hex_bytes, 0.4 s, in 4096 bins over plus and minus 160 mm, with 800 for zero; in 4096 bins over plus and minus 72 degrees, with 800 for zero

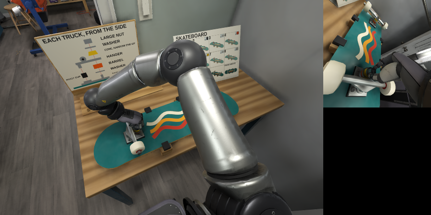R -102 512 306, 0 100 0, 100 0 -2, 7, tips 13 25 105, 13 52 106, 5 37 62, -9 34 55. Base. Head -25 52. Camera 636, 0 79 62, 100 0 0

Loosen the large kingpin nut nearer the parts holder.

80180B7F78007FE4C7FFF80E8F97A881775F7AF8008007DE8008057EE800800800800800
